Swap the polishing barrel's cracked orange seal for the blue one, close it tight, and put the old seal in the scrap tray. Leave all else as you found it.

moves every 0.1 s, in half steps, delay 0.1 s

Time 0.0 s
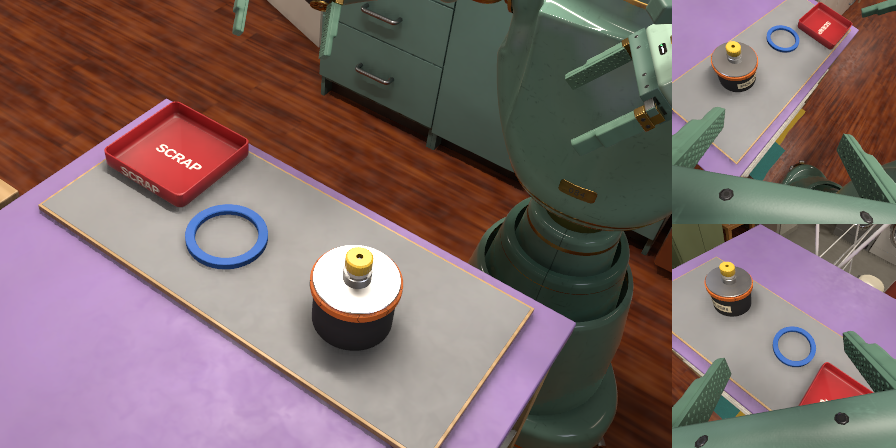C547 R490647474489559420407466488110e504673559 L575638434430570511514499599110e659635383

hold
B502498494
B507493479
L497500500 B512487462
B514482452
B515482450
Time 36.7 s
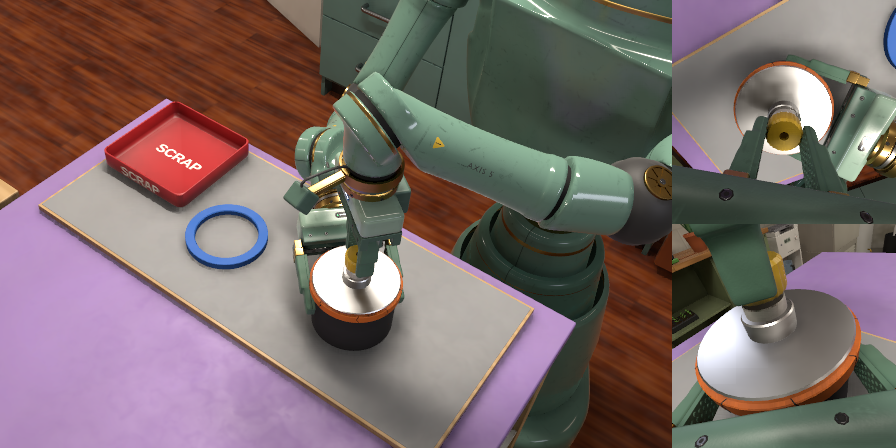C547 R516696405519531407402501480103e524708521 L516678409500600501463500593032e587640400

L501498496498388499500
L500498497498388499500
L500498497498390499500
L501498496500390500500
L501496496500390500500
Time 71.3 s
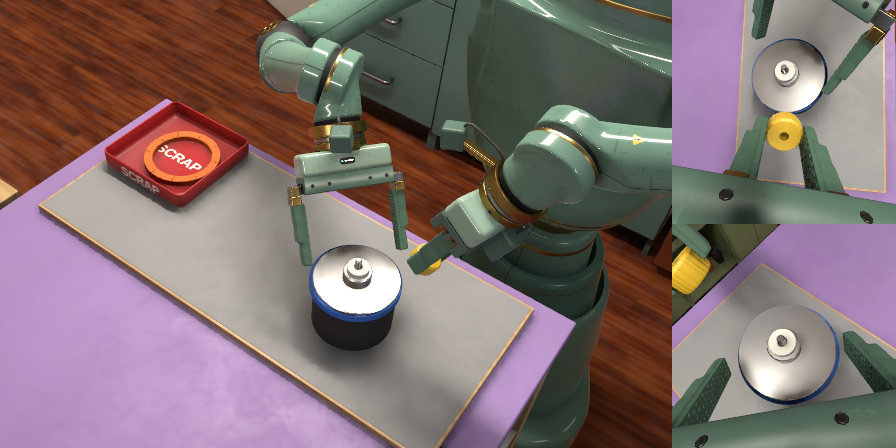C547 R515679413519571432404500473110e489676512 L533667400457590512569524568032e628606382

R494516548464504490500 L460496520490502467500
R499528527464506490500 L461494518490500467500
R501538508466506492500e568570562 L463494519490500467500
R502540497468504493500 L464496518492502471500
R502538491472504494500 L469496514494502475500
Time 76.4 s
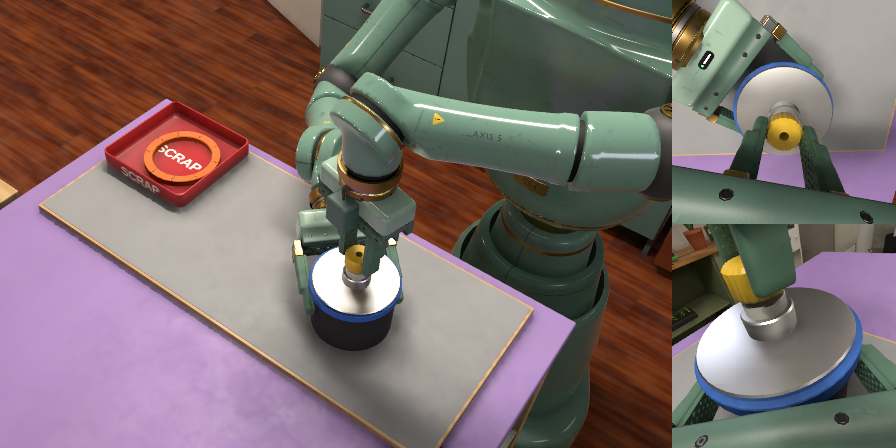C547 R516696405519531407402500480103e512703525 L516678409501600500555500417032e588623400

L504504498500608503500
L502504497500608500500
R499500502 L502504497500608500500
L502504497499608502500
L504504495499608502500
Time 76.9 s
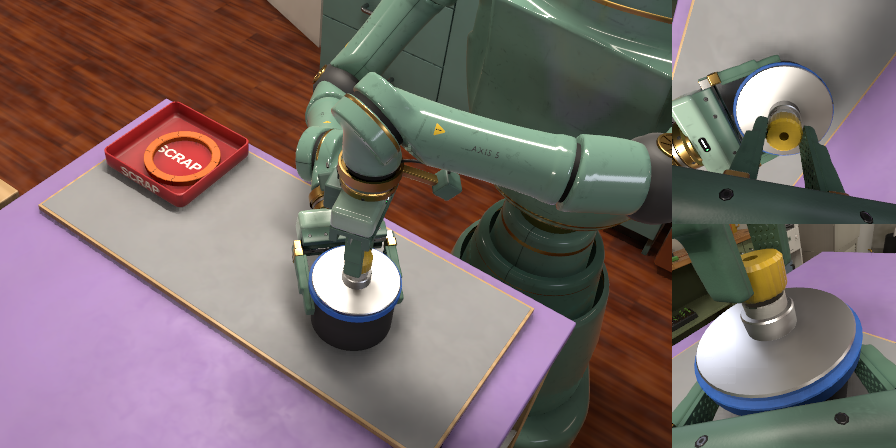C547 R516696405519531407402500480104e512703525 L516678409500600500457500410032e588631399

L504504495500608500500
L504504495498608499500
L504504495497608500500
L504504495499608502500
L504504495499608502500
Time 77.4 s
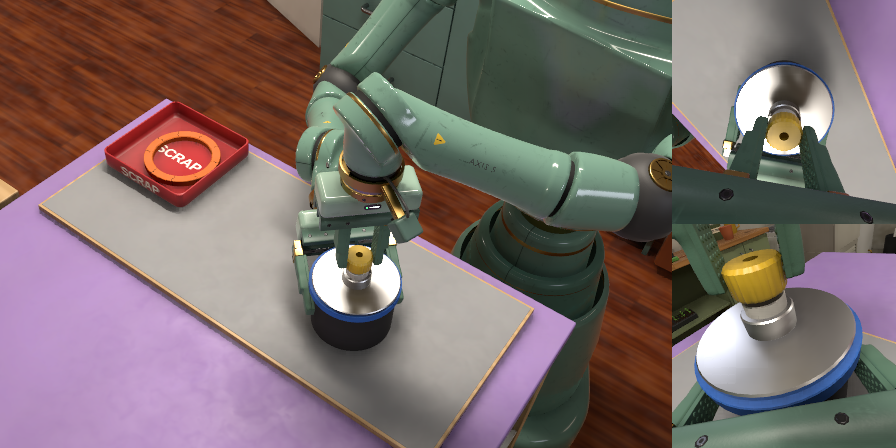C547 R516696405519531407402500480103e512703525 L516678409500600500400500491032e587638400

L504506495497608500500
L504506495497608500500
L504506495499608502500
L502506494499608502500
L502506494499608502500e498512503
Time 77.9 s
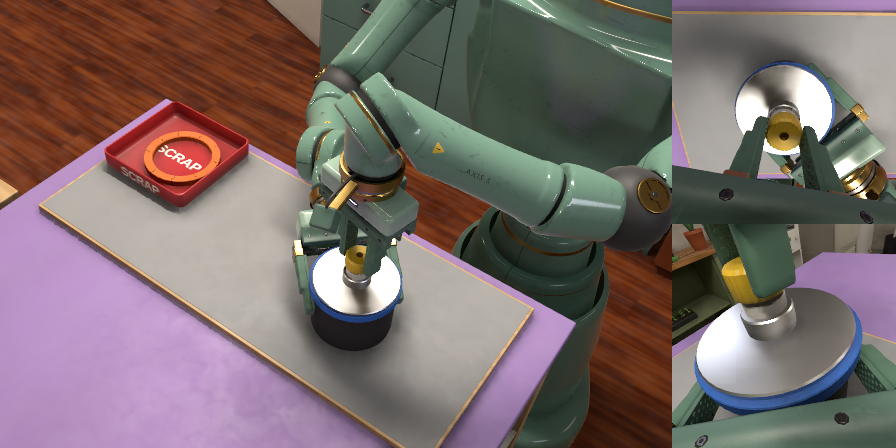C547 R516696405519531407402499480103e512703525 L516678409500600500442500581032e586644402

L504506495499608502500e502504497
L504506495499608502500e502502497
L504506495500600500500
L504506495500562500500e498506499
hold
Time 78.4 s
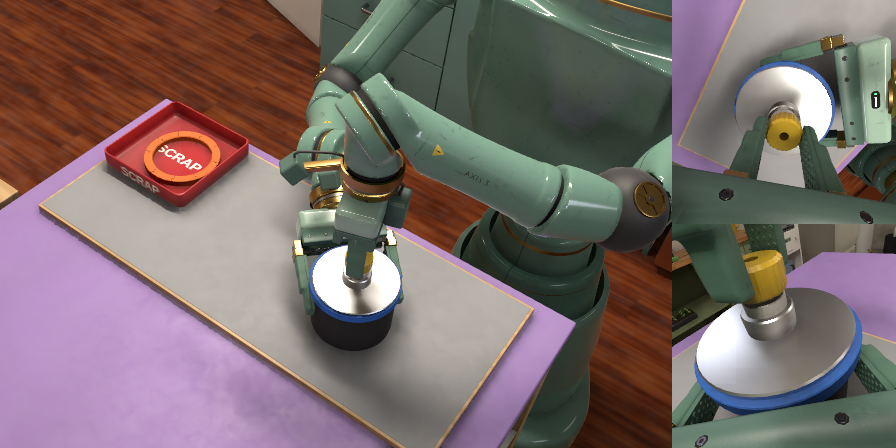C547 R516696405519531407402500480103e512702525 L516678409500600500533500594032e586646403

L504506495500504500500
hold
L500500500
hold
hold
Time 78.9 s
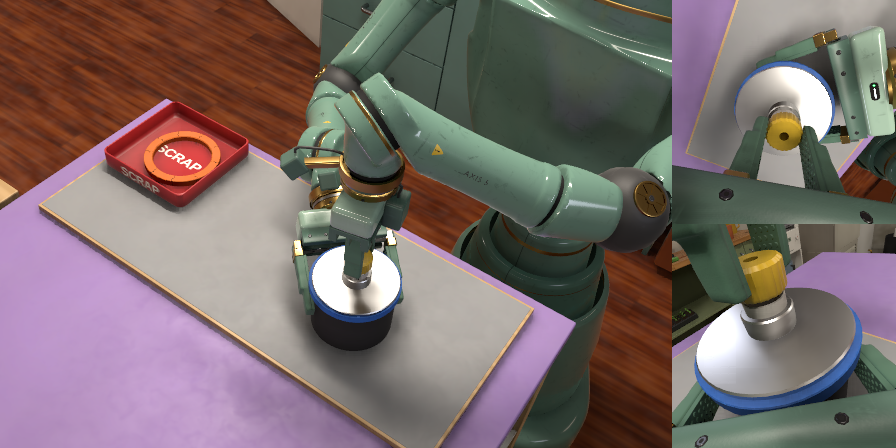C547 R516696405519531407402500480103e512703525 L516678409500600500537500593032e585646403

hold
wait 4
L500500500500500500514
L501502498500498500510
L502504497500488500500
L503504500500452500500
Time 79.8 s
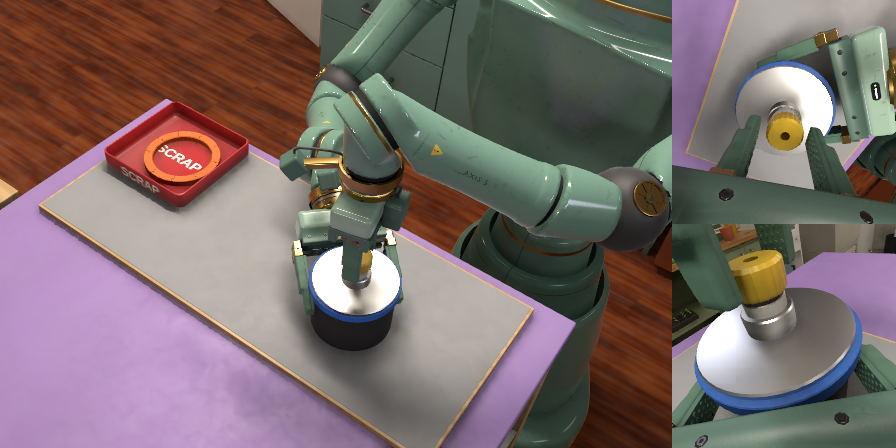C547 R516696405520530407402500480103e512703525 L516678409500600500537500593042e585646403

L502500501500416500500
L502498501500400500500
L500498503501396498500
L500498500501396498500
L500498500500396500500
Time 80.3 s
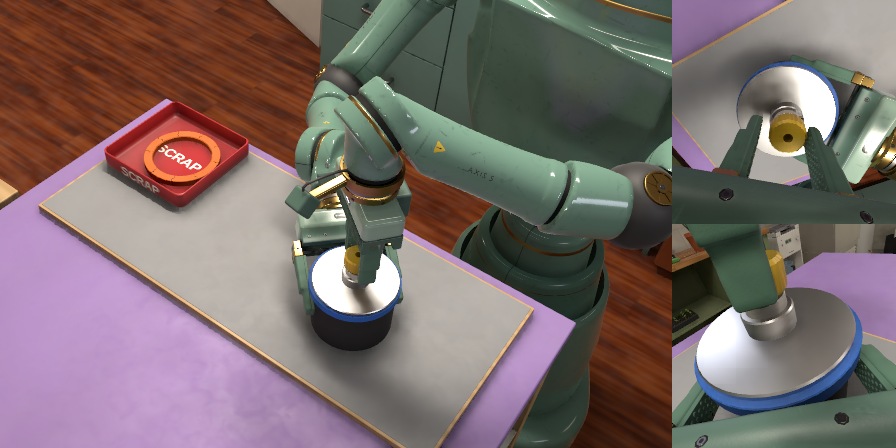C547 R516696405520530407402500480103e512703525 L516679409500600500463500593042e587641400

L500498500500396500500
L500498503500396500500
L500498503500396500500
L500498503501398498500
L500498500501398498500
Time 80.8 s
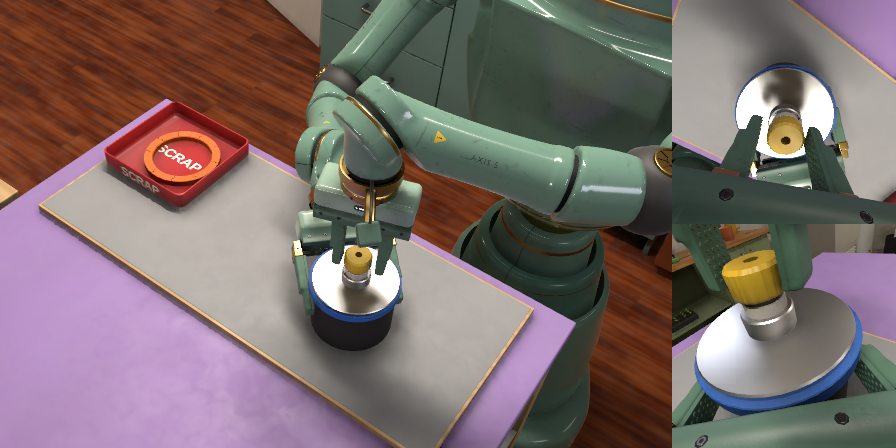C547 R516696405519530407402500480103e512703525 L516679409500600500402500518042e588634399

L500498500500396500500
L502498501500396500500
L500498503503396500500
L499498502501396498500
L502498501500398500500
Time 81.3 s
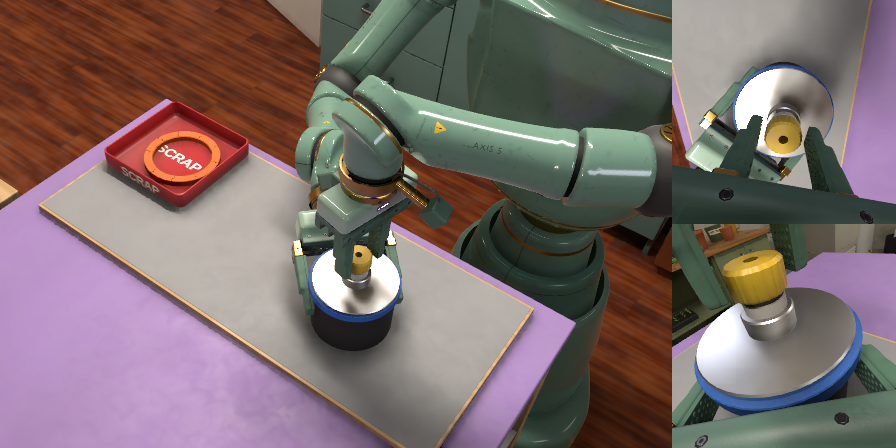C547 R516696405519530407402500480103e512703525 L516679409500600500432500426042e589627399

L502498501500398500500
L500498500501396498500
L500498503501396498500e499468512
L500498503500396500500
L500498503500398500500
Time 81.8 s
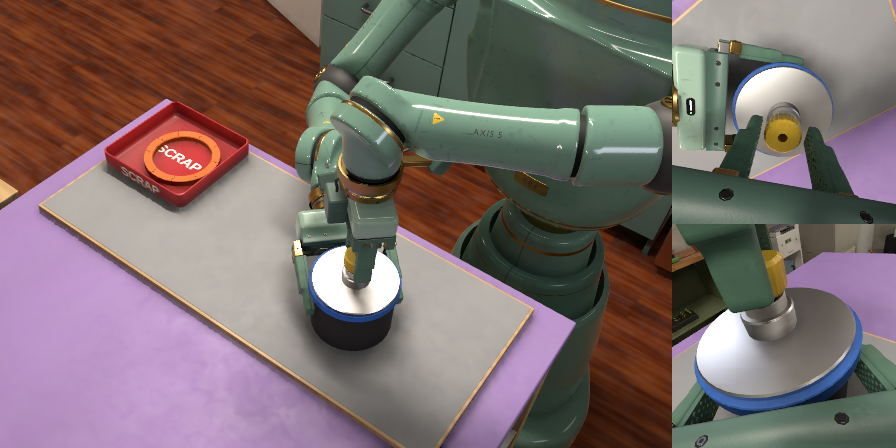C547 R516696405519530407402500480103e512703525 L516679409500600500526500403042e589620401

L500498503503398500500
L500498500503396500500e499490504
L500500500501396498500e499500502
L502500501500396500500e500502497
L500498500500404500483
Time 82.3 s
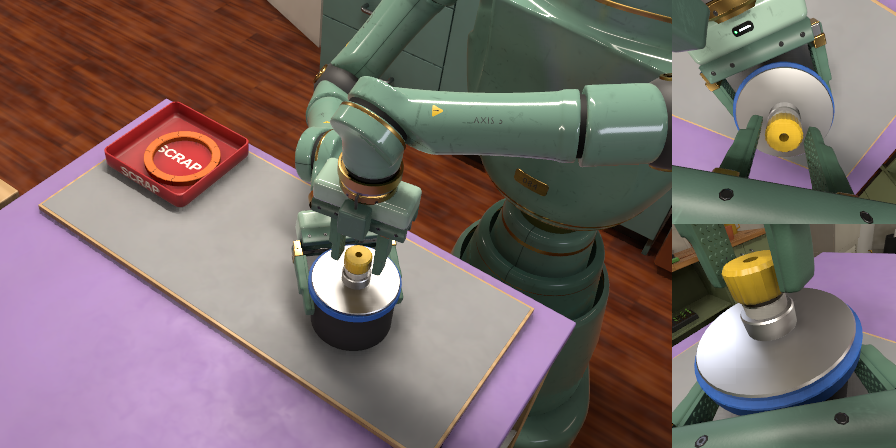C547 R516696405519530407402500480103e512703525 L516679409500600500595500470042e588615403

L500498500500438500500
L502498501500484500500
L502500501500542500500
L502500501500586500500
L502500501499604502500
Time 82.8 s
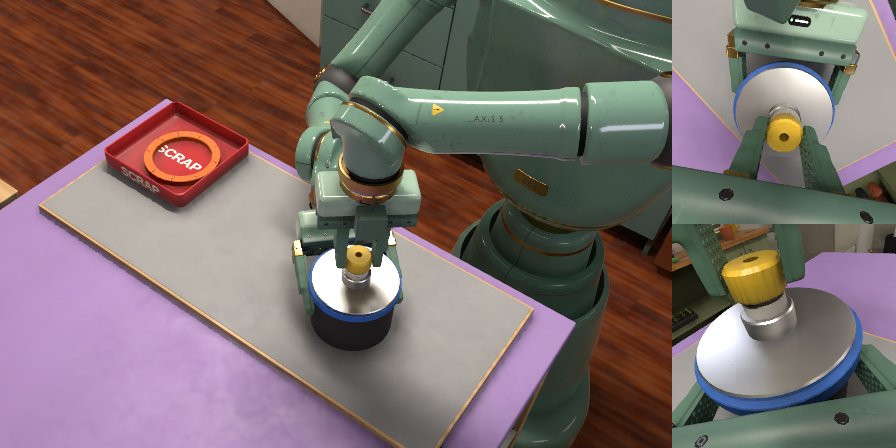C547 R516696405519531407402500480103e512703525 L516679409500600500600500503032e589615403

L502500501499610502490
L501500498499610502500
L501500498499608502500
L501500498499608502500
L501500498499608502500
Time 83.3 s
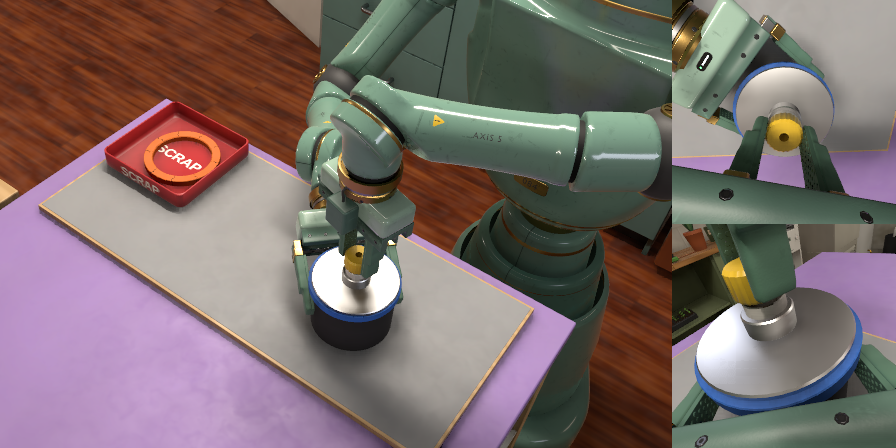C547 R516696405519531407402500480103e512703525 L516679409500600500554500416032e589623400

L501500498499606502500
L501500498499606502500
L501500498499608502500
L502500497499608502500
L502502497499606502500
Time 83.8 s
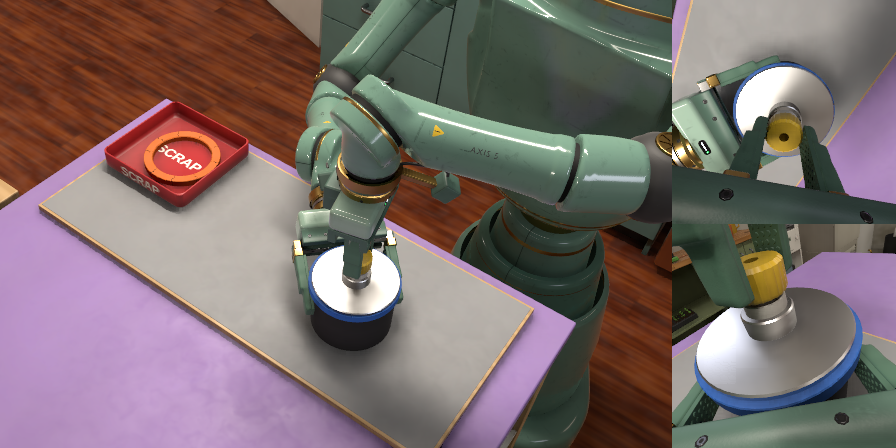C547 R516696405519531407402500480103e512703525 L516679409501600500455501411032e588631399

L502502497499606502500
L502502497499608502500
L502502497499608502500
L502502497499608502500
L502502497499608502500
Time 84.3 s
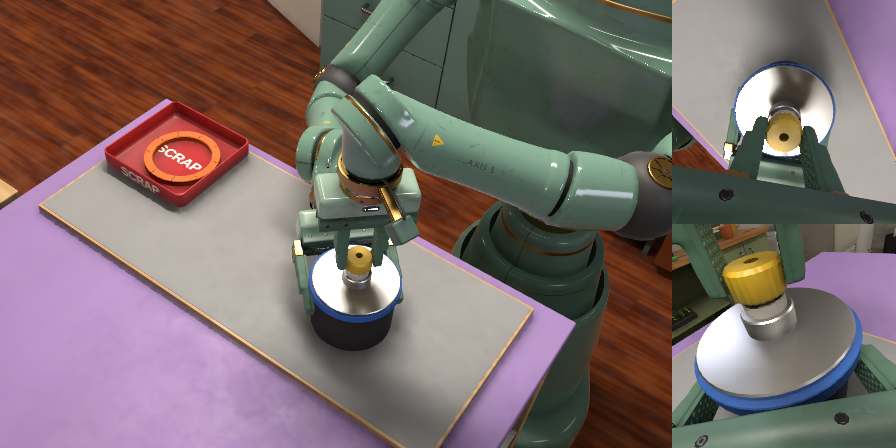C547 R516696405519531407402500480103e512702525 L516679409501600500400501494032e587638400

L502502497499606502500
L502504497499606502500
L502504497499608502500
L502504497500608500500
L502504497500608500500e499512504
